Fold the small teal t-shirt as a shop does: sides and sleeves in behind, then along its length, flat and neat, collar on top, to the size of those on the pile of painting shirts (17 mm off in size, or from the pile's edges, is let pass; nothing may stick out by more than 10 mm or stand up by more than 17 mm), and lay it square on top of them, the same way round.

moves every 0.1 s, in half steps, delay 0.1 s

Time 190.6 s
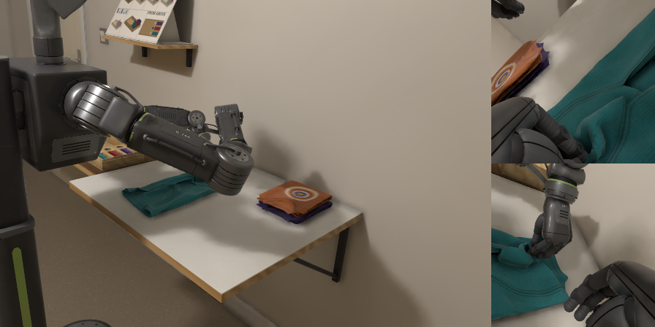C521 R494619560500600500510500599034t513516604i518563605m503563605r490563602l476565592e499588463 L477647601500600500428500569000t512465605i518457606m503458606r489462603l477461592e393592596

hold
hold
hold
R496498500
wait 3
Lt507460473i496525486l500499500
R498498499 Lt505473485i498514493m501505496r499493501l498495501
L496498500t502501498i499493500m500488500r498480501l497482502
Lt501523500i500477500m500476499r500476500l500473500
Lt501528500i500472499m500477499r499477499
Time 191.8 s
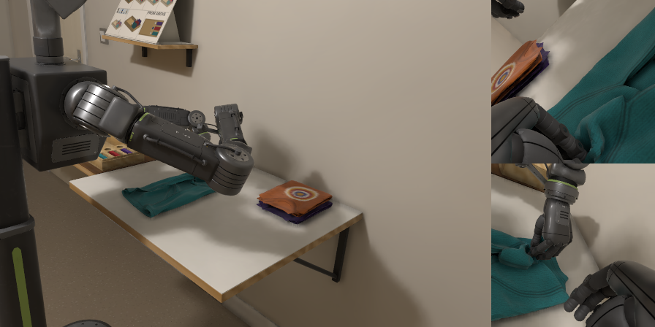C521 R494619560500600500510500599034t513516604i518563605m503563605r490563602l476565592e499588463 L477647601500600500428500569000t511464604i518455606m504455606r488454603l474454593e393592596

Li500479498r502488499l502488499
Lt500510500i499491499m500493500r502494499l502494499
Lt500502500i499500500m500498500
Li500502501l501498499
Lr500499500
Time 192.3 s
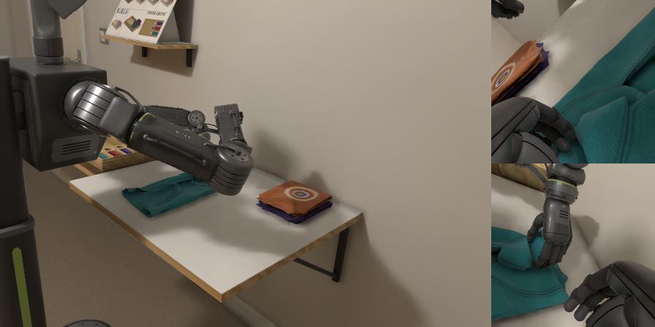C521 R494619560500600500510500599034t513516604i518563605m503563605r490563602l476565592e499588463 L477647601500600500428500569047t512490604i517429605m503432605r490432602l477430592e393592596

hold
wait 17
L498478499
L498458499e497478514
L496438499
L494430500500498500500
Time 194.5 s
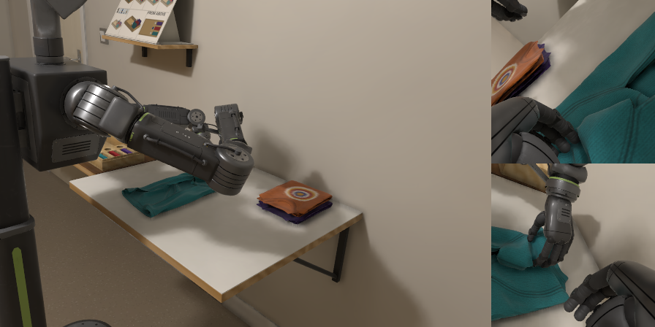C521 R494619560500600500510500599034t513516604i518563605m503563605r490563602l476565592e499588463 L477645601500600500428500569046t512490604i518431606m503432605r490431602l477430592e393591597

L488424498500494500500
L481424499500490500500
L470428499500482500500
L460434500500474500500
L449444500500466500500
